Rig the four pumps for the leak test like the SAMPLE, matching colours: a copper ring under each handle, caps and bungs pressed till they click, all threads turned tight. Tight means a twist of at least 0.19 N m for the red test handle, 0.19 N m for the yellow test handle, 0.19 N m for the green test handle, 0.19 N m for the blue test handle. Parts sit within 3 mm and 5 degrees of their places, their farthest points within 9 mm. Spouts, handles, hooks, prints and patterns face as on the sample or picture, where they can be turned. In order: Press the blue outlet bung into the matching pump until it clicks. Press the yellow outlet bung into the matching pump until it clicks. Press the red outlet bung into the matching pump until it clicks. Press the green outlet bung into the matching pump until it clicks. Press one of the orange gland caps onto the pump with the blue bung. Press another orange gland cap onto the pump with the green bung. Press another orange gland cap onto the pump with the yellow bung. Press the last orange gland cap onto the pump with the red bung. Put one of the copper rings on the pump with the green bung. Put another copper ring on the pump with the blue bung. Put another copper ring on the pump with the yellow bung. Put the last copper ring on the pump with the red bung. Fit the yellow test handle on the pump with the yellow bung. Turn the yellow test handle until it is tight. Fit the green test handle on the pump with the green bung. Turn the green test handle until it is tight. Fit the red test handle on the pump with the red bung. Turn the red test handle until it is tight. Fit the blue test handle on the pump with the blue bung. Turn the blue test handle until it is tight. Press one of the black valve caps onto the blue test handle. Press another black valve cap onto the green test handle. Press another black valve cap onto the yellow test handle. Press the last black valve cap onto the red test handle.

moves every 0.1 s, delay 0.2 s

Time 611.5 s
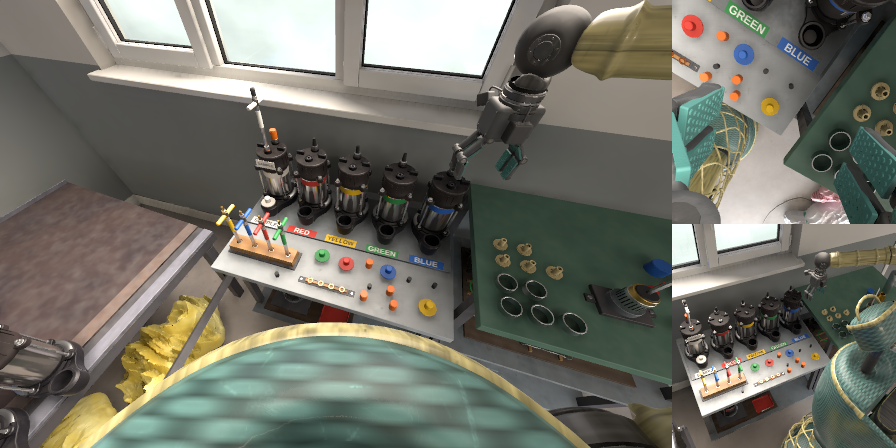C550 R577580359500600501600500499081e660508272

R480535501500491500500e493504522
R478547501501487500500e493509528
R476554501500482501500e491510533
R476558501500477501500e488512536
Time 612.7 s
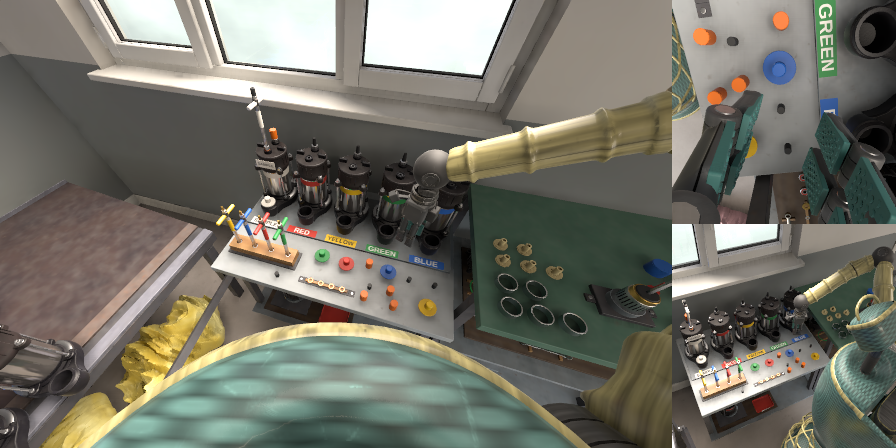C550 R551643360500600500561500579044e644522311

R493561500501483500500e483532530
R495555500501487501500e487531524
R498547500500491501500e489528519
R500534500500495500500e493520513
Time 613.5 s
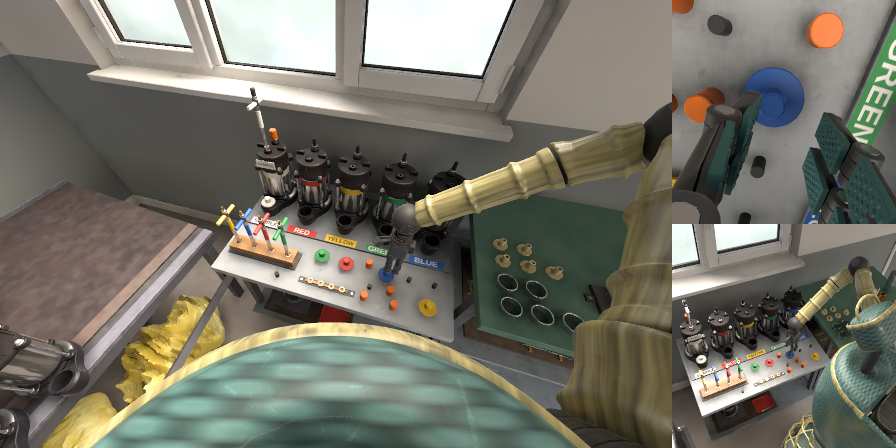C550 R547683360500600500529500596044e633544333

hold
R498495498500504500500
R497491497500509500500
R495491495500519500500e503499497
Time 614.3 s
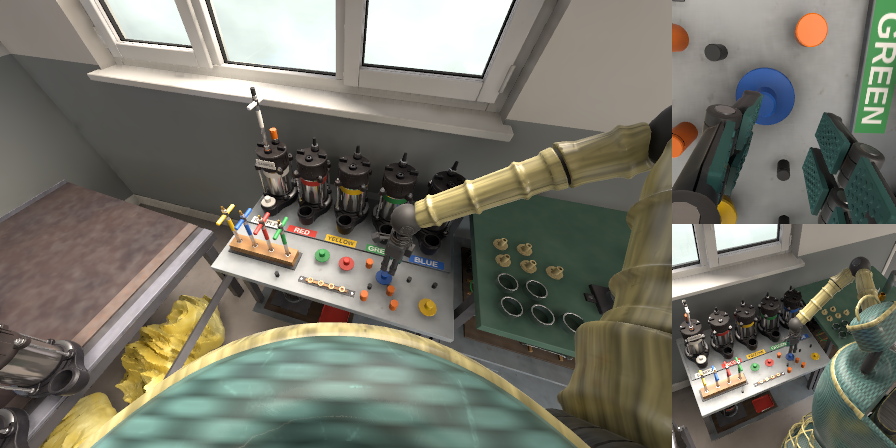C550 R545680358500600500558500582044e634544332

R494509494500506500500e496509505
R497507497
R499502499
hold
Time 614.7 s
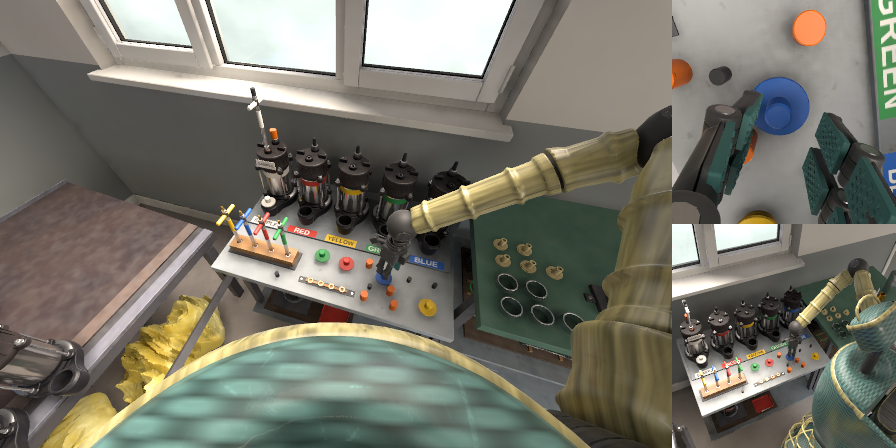C550 R542683355500600500573500568044e633547333

hold
R498505500
R496512499
R496518499
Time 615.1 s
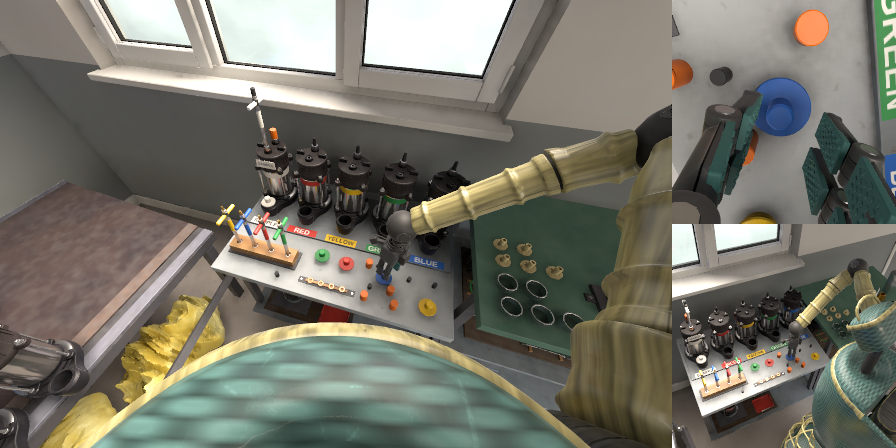C550 R542683355500600500573500568044e633547334

R497520499
R499517500e497514505
R500513500
R500506500500500500500
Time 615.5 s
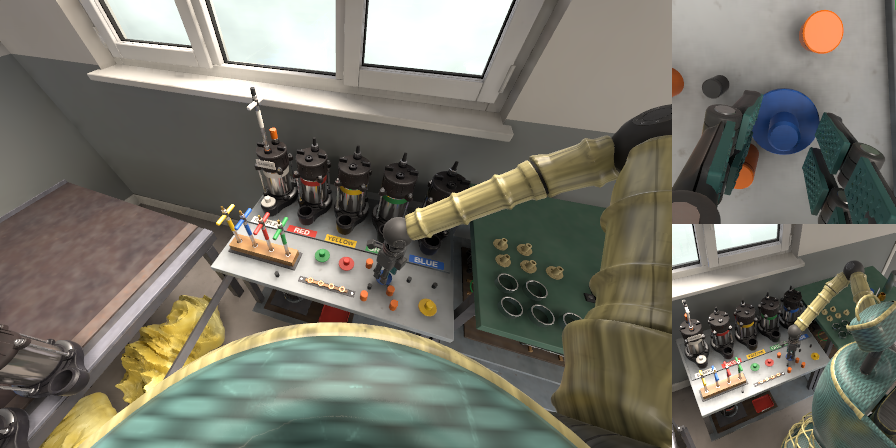C550 R541690354500600500573500569044e630552337

R500502499
hold
R500500500500500500468
hold
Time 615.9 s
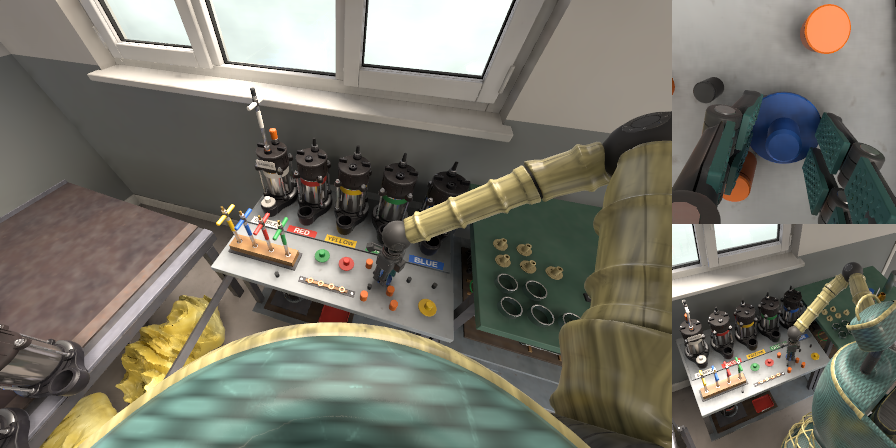C550 R541693354500600500573500569044e629555338

hold
hold
hold
hold
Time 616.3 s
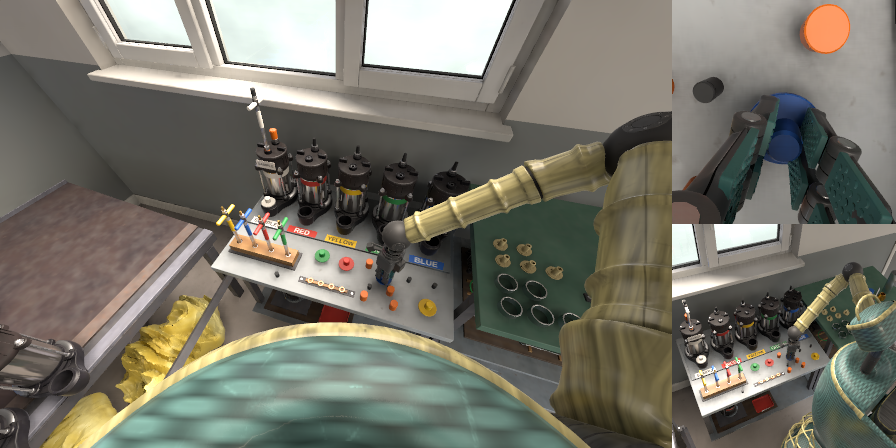C550 R541693354500600500573500569020e629555338

R499491500500500500490
R499480500
R500467500e507478490
R500456500500499500500e511472485
R500445500500497500500e512465481
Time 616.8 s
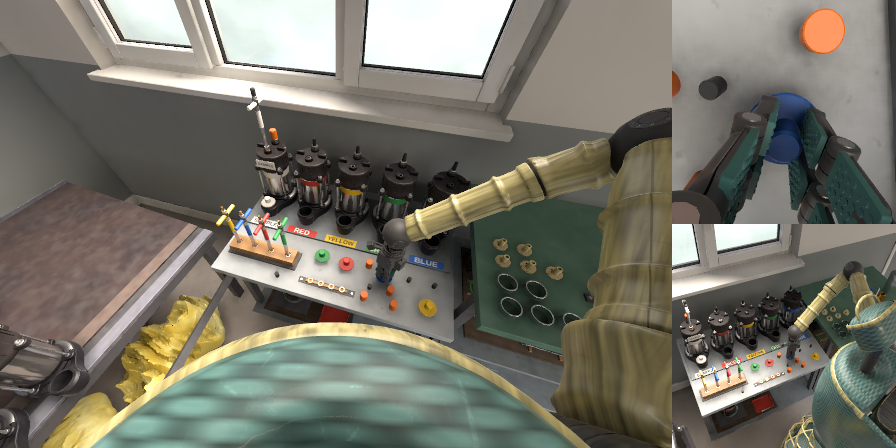C550 R541689354500600500573500569020e630552337

R501439501e511462478
R502436501499497499500e513462475
R502436501499496499500e512465474
R503437502499496500500e513468472
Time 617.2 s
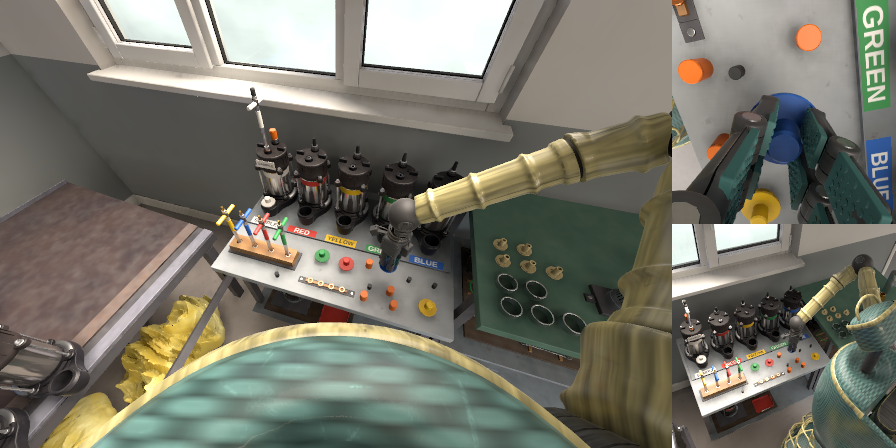C550 R541670354499600501571500570020e635538328

R505436503499495500500e514471470
R506436503500495500500e515474469
R508436503500494500500e514477469
R511437504499494500500e513480469
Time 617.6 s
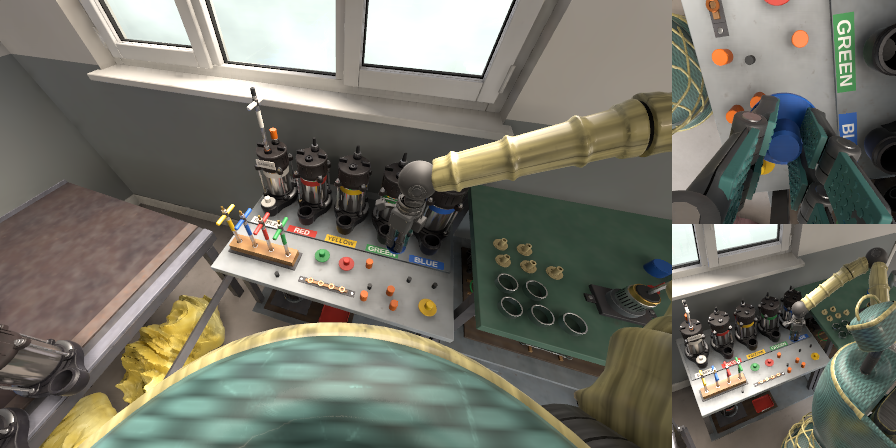C550 R543639355500600500566500575020e641523316

R514438506499494499500e515485469
R518439508500493499500e515489470
R522441510500492500500e515492470
R530450512499493500500e517498471
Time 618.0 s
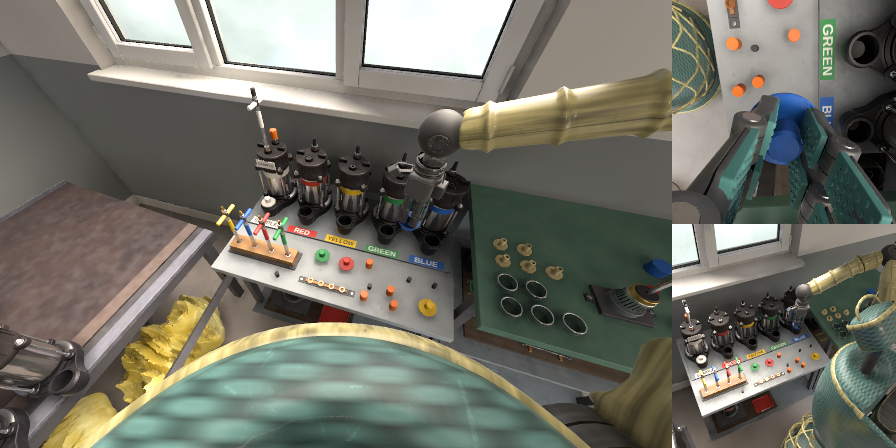C550 R548612357500600500560500580020e648515302

R537462514499493499500e517505475
R539482517500494499500e517511481
R538503518500495499500e515516488
R534526519500495499500e512520496
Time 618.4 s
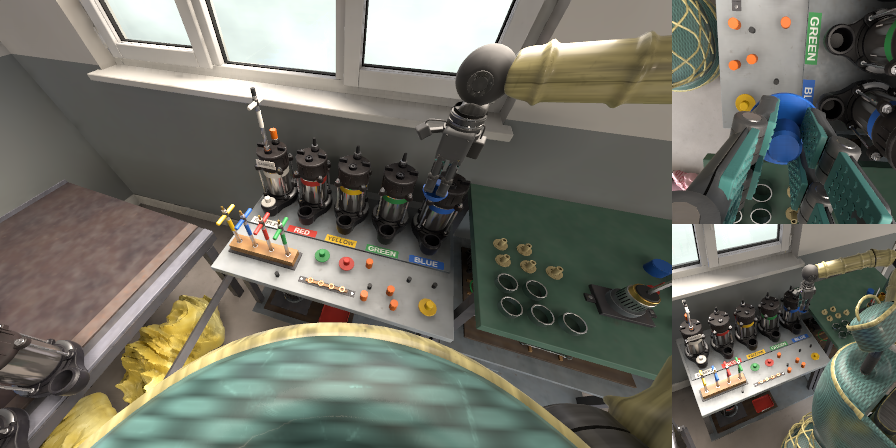C550 R561590361499600500550500586020e656514289

R528543519500494500500e509523503
R522555518500494500500e507524508
R517559516501494499500e504523512
R514562515501495499500e501522515
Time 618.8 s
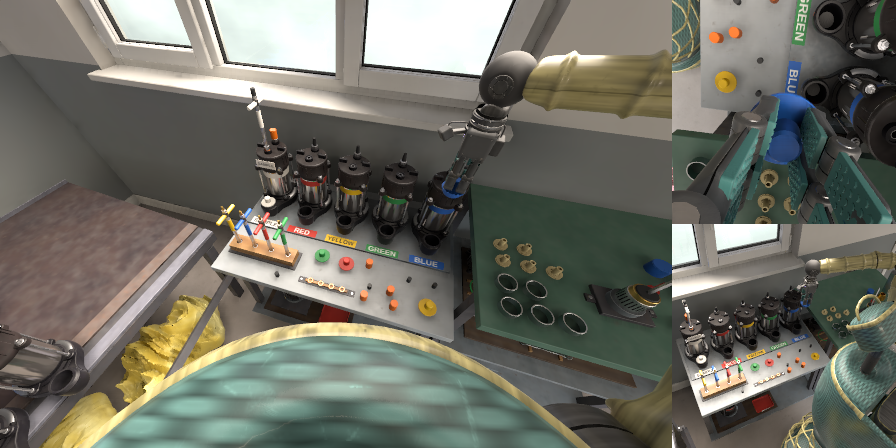C550 R575599369499600499543501590020e661523287

R511563513501495500500e499521516
R508563512501496500500e498520517
R507563512501496500500e496521520
R506563511501496500500e494523522
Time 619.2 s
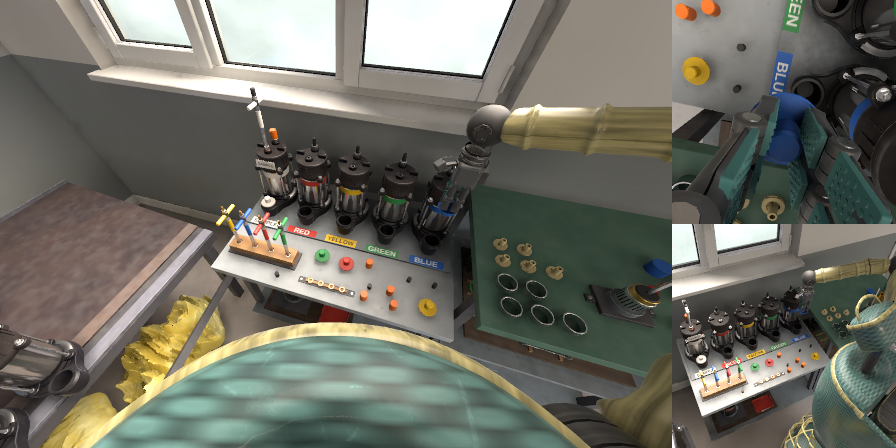C550 R581622375500600499537501593020e662532293

R505561510e493523522
R504554508501498500500e492520520
R503544507501498500500e493518517
R501534505
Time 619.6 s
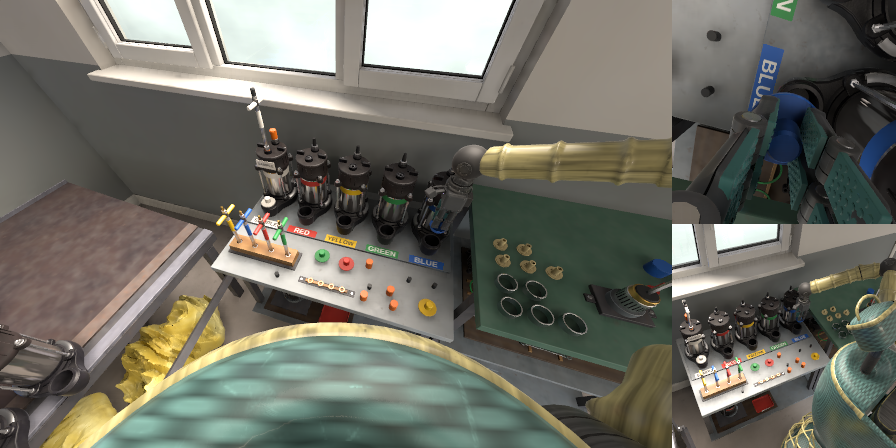C550 R584652380500600499531501595020e659542302

R501525503
R500513502
hold
R499499500
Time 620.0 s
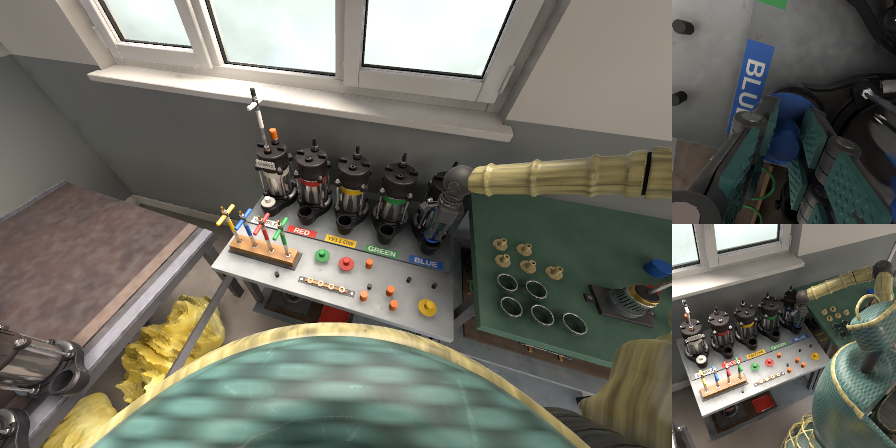C550 R585667383500600500529500596020e656547308

hold
hold
hold
R504504502
R508508505
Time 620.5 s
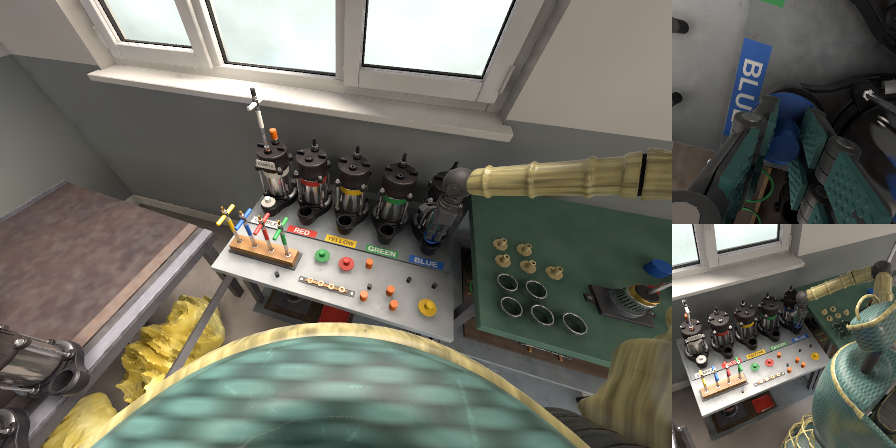C550 R585669383500600500529500596020e656548309

R508509504
R505508503
R501507501
R499507500
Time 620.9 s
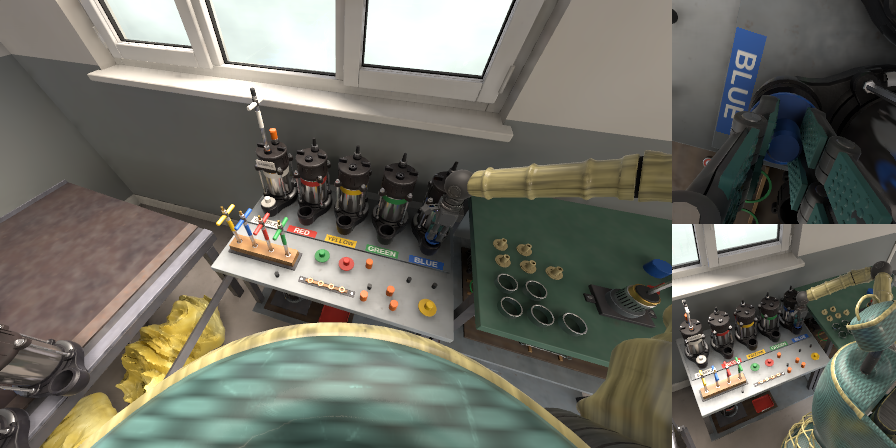C550 R588672385500600500529500596020e656549309

R499511500e499507503
R500515499e499510504
R500516500e498509505
R500516500
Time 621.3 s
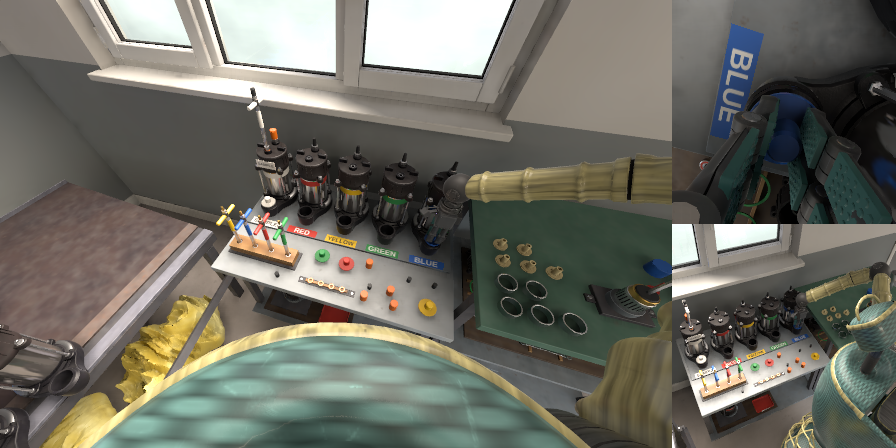C550 R588676385500600500529500596020e656551311

R500517500500500500500
R500516500
R500509500
R500501500
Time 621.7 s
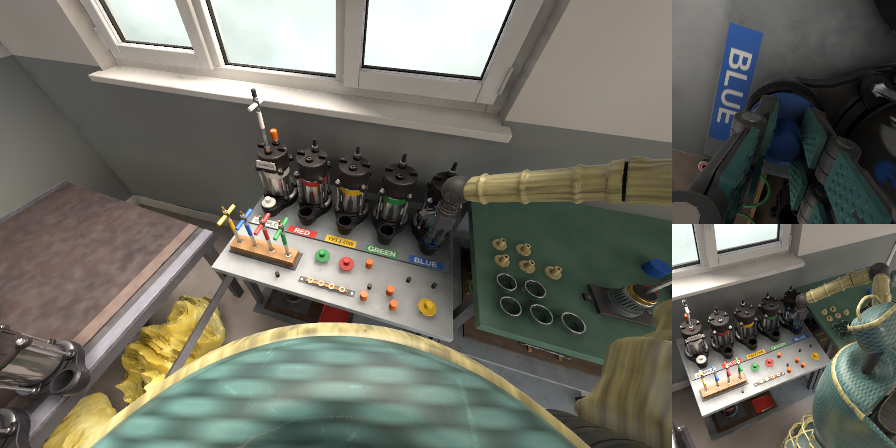C550 R589677386500600500529500596020e656552313

R500500500
hold
hold
R499500500500500500516
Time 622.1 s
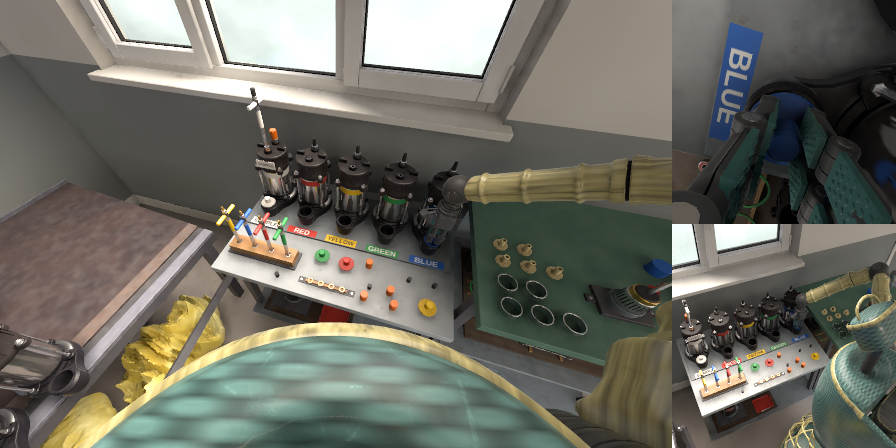C550 R588677385500600500529500596020e655551311

hold
hold
R500499500
hold
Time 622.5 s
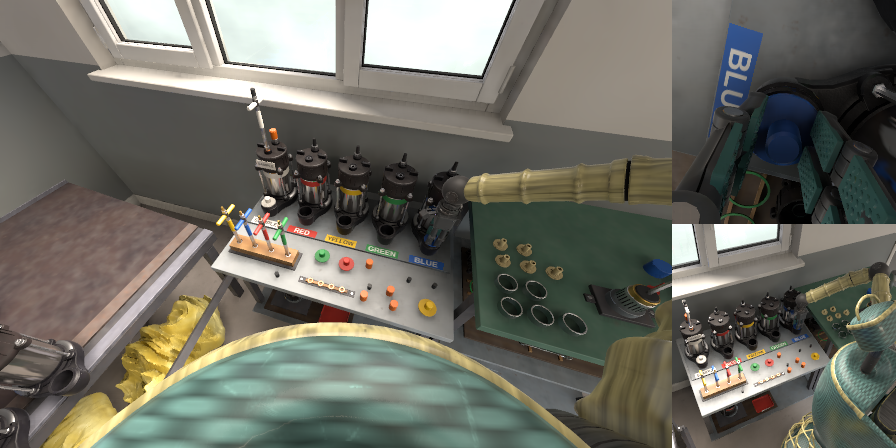C550 R588677385500600500529500596036e655551311

hold
hold
R500492500
R499484498500500500508e504496493
R496479491
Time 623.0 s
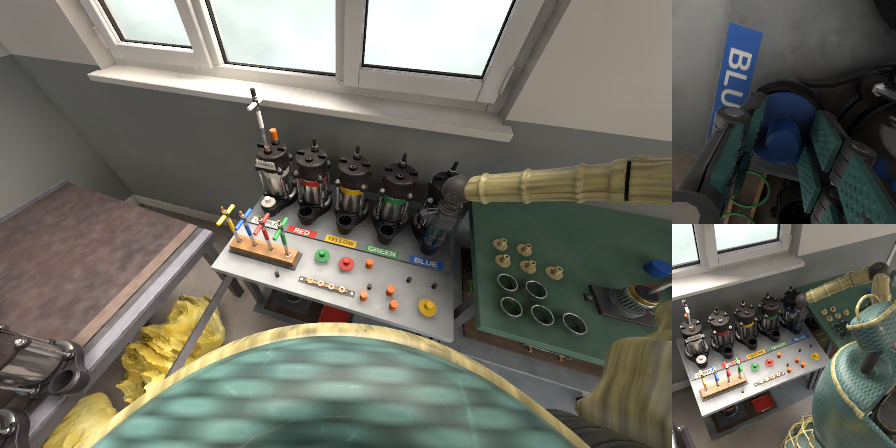C550 R588677385500600500529500596036e655551311

R494480482
R491483470
R488488457e515498477
R486495448e516502476
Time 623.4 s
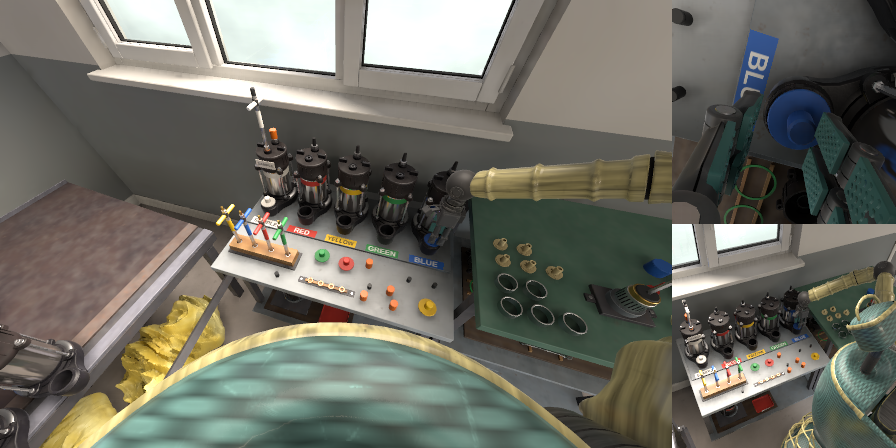C550 R587668380500600501529499596044e658548307

R487502444e514504477
R487508444e512507480
R487512443e512510482
R488515446e510511486
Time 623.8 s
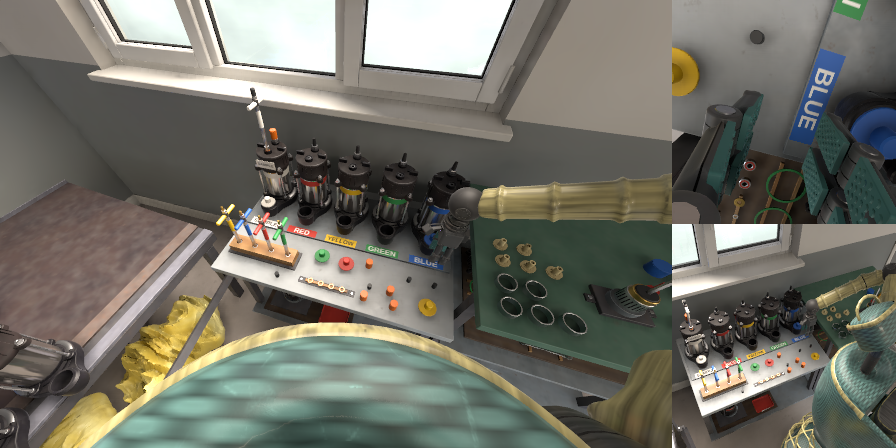C550 R581667357500600501529499596044e664547296

R489520448e507515490
R490522457e505516495
R493522468
R496519480
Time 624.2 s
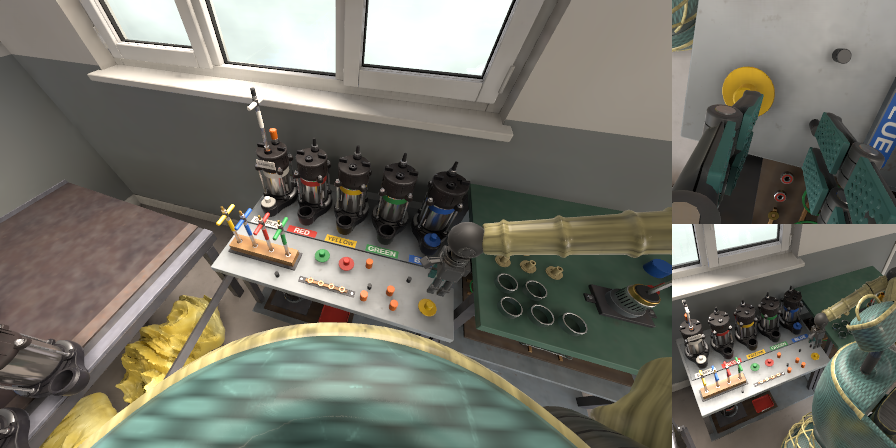C550 R577675334500600501529499596044e669553290

R498515490
R499508497
hold
R499500500
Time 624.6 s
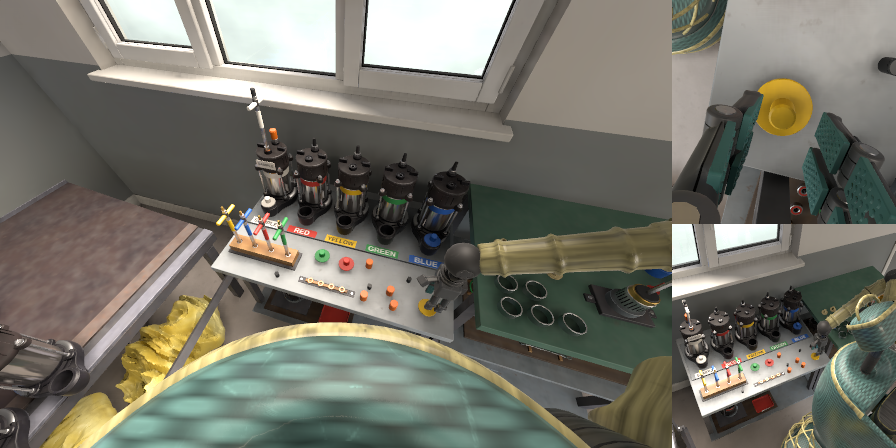C550 R575682327500600500529500596044e669558291

hold
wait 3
R499499501
hold
hold
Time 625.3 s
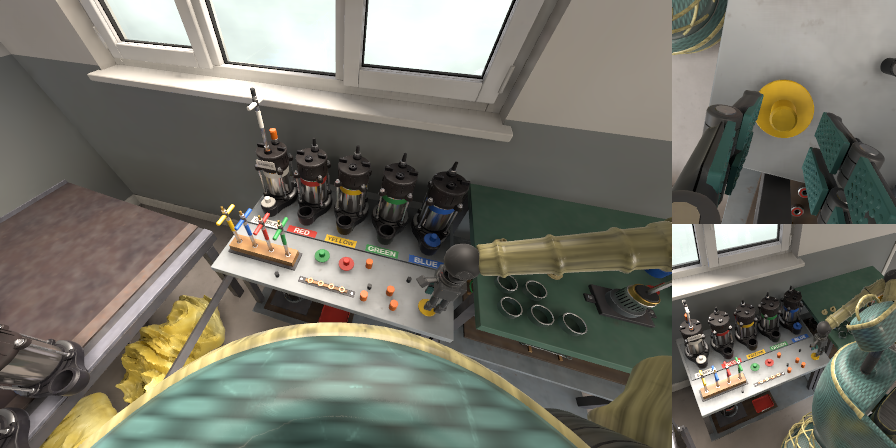C550 R575683327500600500529500596044e668558291

hold
R499506499
R499512499
R499518499
R499520500e496510510
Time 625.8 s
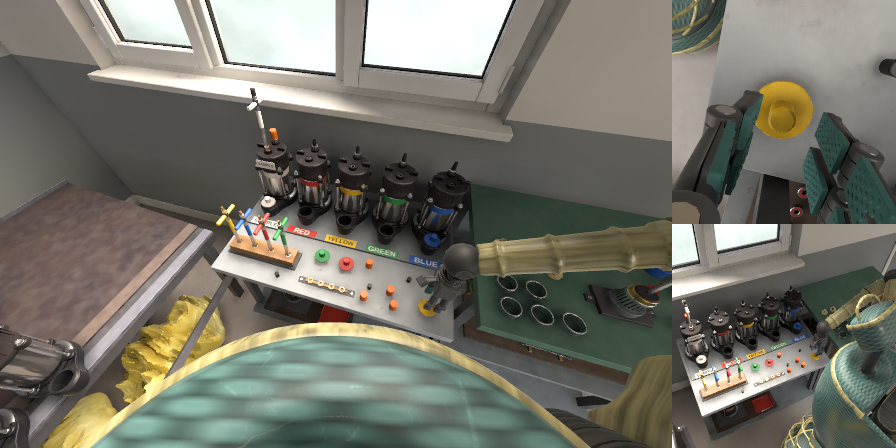C550 R575683327500600500529500596044e668558292

R500518500e497511507
R500513499
R500507500
hold
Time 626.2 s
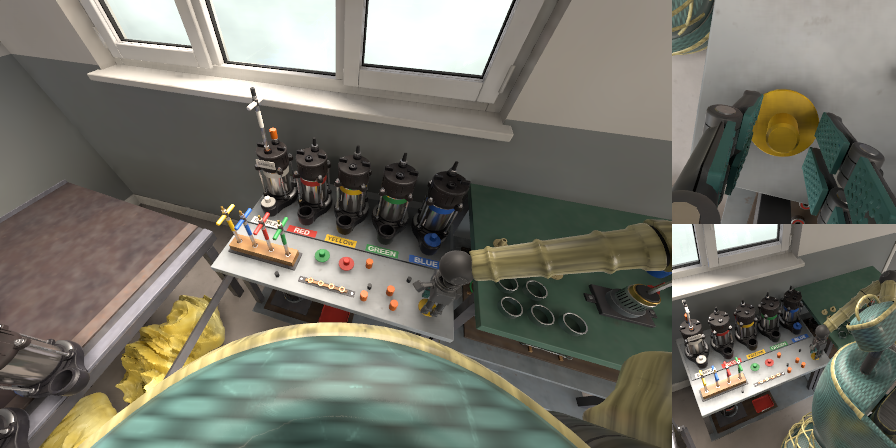C550 R574691327500600500529500596044e666562296

hold
R499499499500500500468
hold
hold
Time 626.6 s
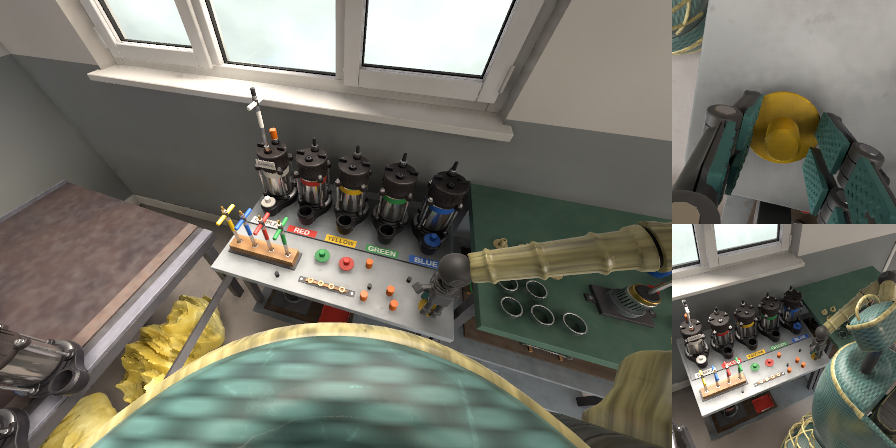C550 R575693327500600500529500596044e666563297

hold
hold
hold
hold
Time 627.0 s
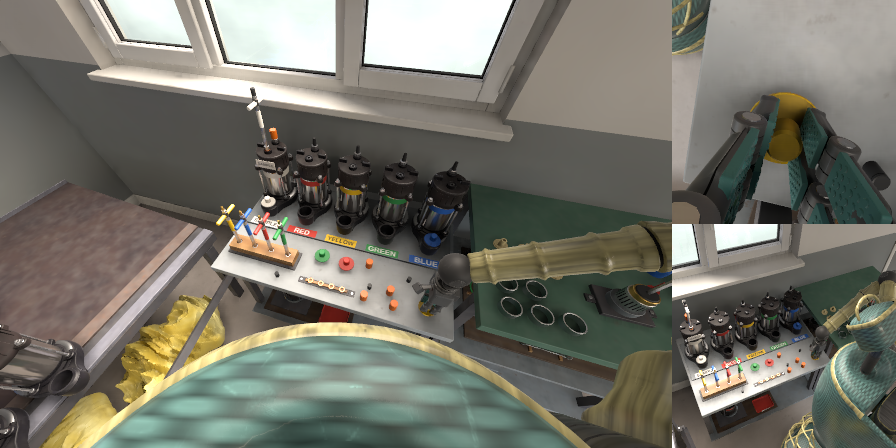C550 R574693327500600500529500596020e666563297

hold
R500491500
R499482501
R492473506
R484467514e493484508
R472467525e483481525
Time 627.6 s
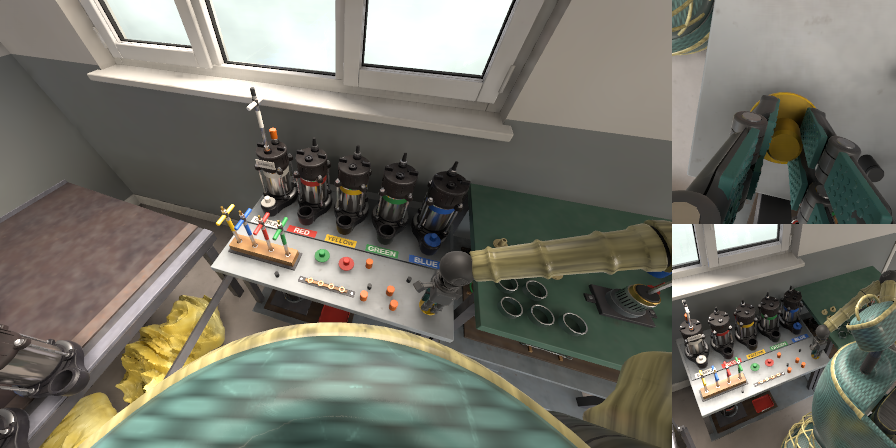C550 R574689327500600500529500596020e667561296

R462472533e470480542
R456478539e462480550
R454482540e459486548
R453485541e458490545
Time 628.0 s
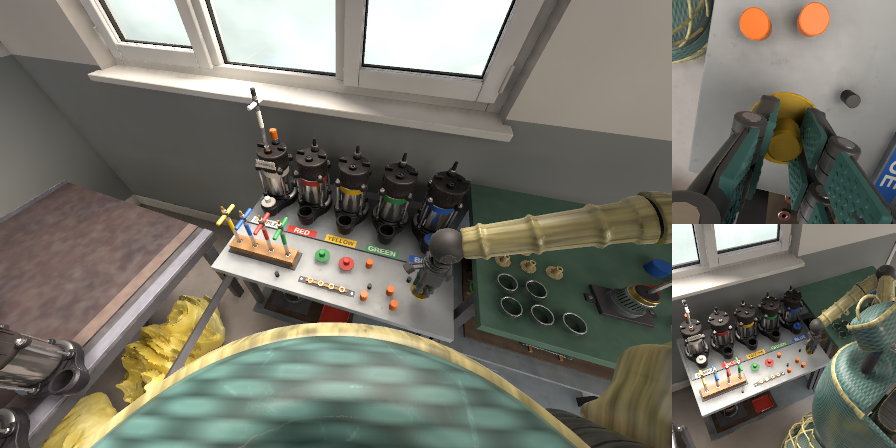C550 R563676337500600500529500596020e659553306

R453488541e457492542
R453490541e457494539
R452491542e457496536
R453492543e456497533
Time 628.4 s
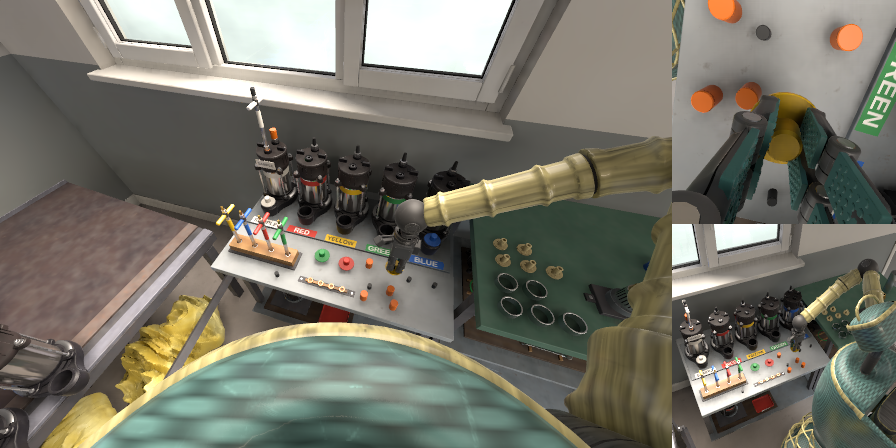C550 R543669354501600500529500596020e641547326

R455493543e456500530
R457494544e458504527
R458496546e458506525
R461498550e459509523
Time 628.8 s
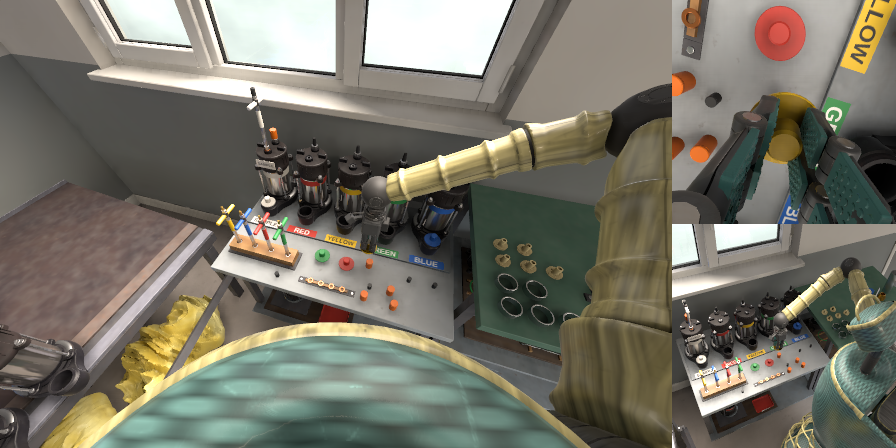C550 R523666372500600499529500596020e621546341

R466501551e462512520
R476504548e468514516
R486508541e478514511
R495508532e486511507
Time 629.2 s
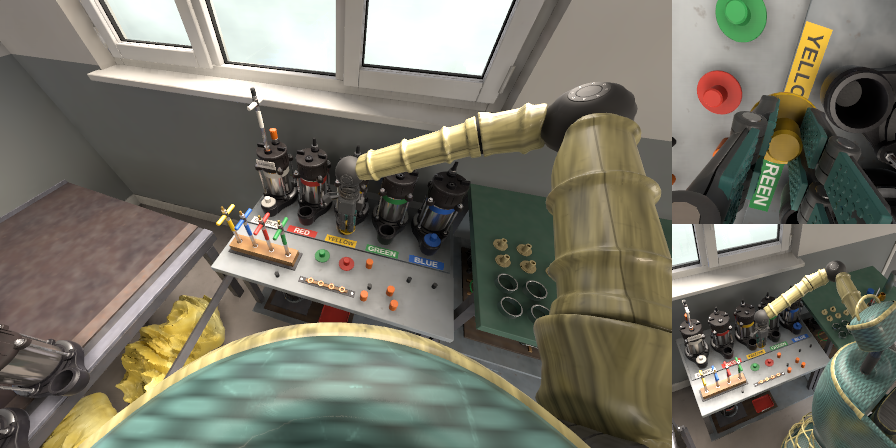C550 R506665393500600499529501596020e603550352

R501507521e492507504
R503504510e499505501
hold
hold
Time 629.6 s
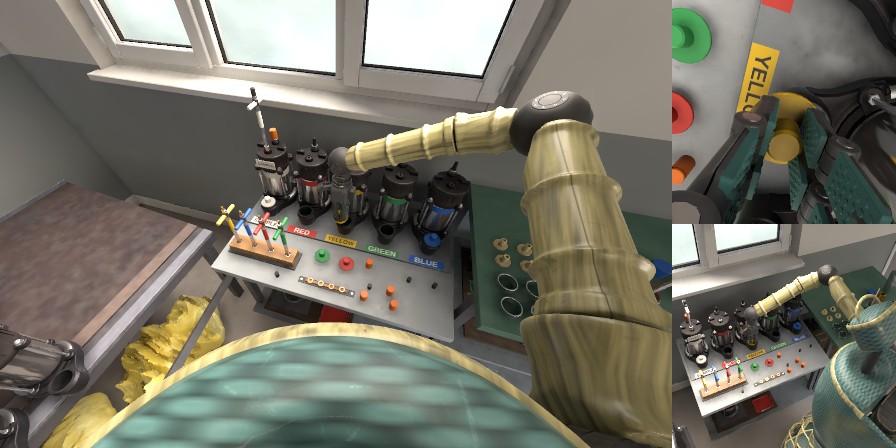C550 R502668406500600499529501596020e595555356

hold
R500500500
hold
R503502502
R508506504
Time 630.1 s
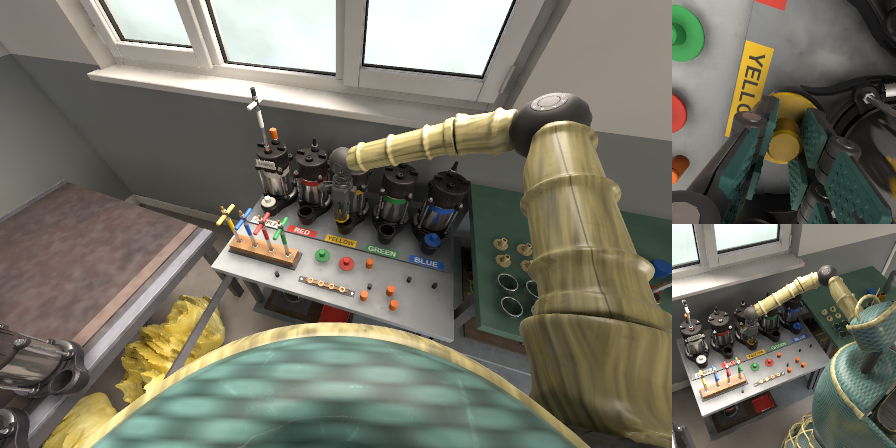C550 R502668408500600500529500596020e596555356

R510509505
R508509504
R504509502
R501508500
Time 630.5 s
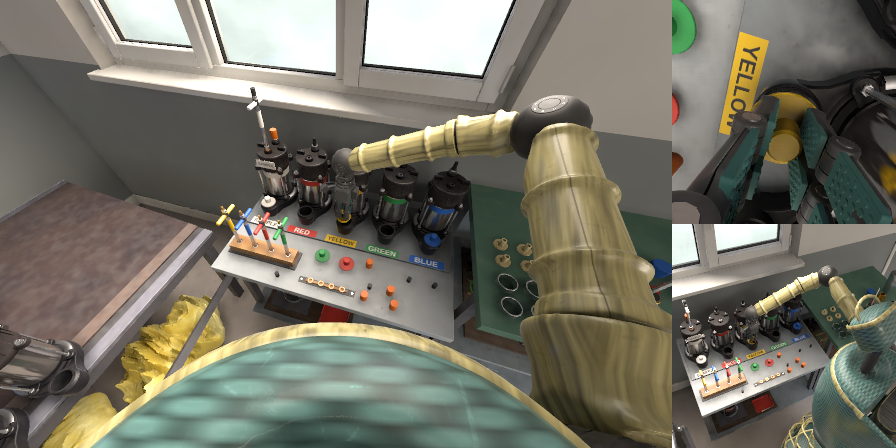C550 R505671410500600500529500596020e597556355

R500510500
R500513500
R500515500e498512502
R500515500e500512501
